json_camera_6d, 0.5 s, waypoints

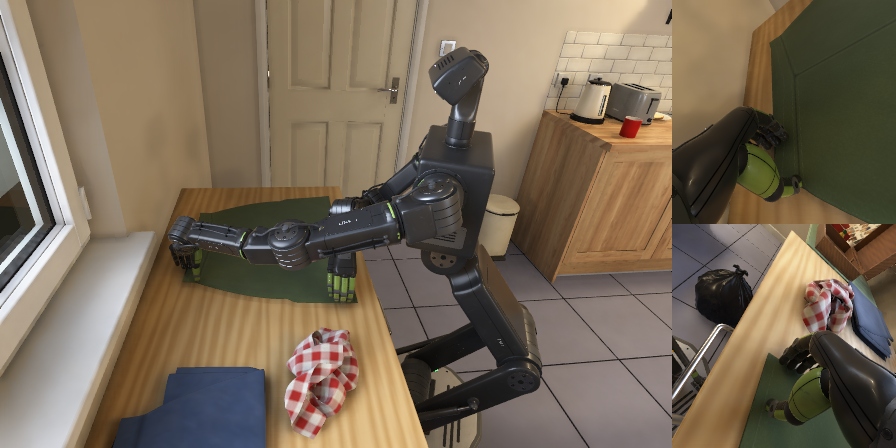R 29 185 1182, -5 86 51, 0 51 -86, 50, tips 15 14 124, 21 79 125, 4 79 125, -12 80 122, -28 82 109. L -404 134 1219, -5 86 51, 40 49 -78, 50, tips 15 -14 124, 21 -80 125, 4 -80 125, -12 -81 121, -27 -82 109. Base. Camera 1574, 5 -86 -51
{"right": {"position": [0.029, 0.185, 1.182], "rotation": [0.999, 0.045, 0.031, 0.004, 0.513, -0.858], "gripper": 0.050, "thumb": [0.015, 0.014, 0.124], "index": [0.021, 0.079, 0.125], "middle": [0.004, 0.079, 0.125], "ring": [-0.012, 0.080, 0.122], "little": [-0.028, 0.082, 0.109]}, "left": {"position": [-0.404, 0.134, 1.219], "rotation": [0.915, -0.167, 0.368, 0.401, 0.488, -0.775], "gripper": 0.050, "thumb": [0.015, -0.014, 0.124], "index": [0.021, -0.080, 0.125], "middle": [0.004, -0.080, 0.125], "ring": [-0.012, -0.081, 0.121], "little": [-0.027, -0.082, 0.109]}, "base": [0.000, 0.000, 0.000]}

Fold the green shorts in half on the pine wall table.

{"right": {"position": [0.029, 0.188, 1.185], "rotation": [0.999, 0.045, 0.030, 0.003, 0.512, -0.859], "gripper": 0.045, "thumb": [0.015, 0.020, 0.124], "index": [0.021, 0.076, 0.125], "middle": [0.004, 0.078, 0.125], "ring": [-0.012, 0.073, 0.122], "little": [-0.028, 0.076, 0.109]}, "left": {"position": [-0.404, 0.137, 1.221], "rotation": [0.914, -0.166, 0.370, 0.402, 0.488, -0.775], "gripper": 0.046, "thumb": [0.015, -0.020, 0.124], "index": [0.021, -0.076, 0.125], "middle": [0.004, -0.079, 0.125], "ring": [-0.012, -0.075, 0.121], "little": [-0.027, -0.076, 0.109]}, "base": [0.000, 0.000, 0.000]}
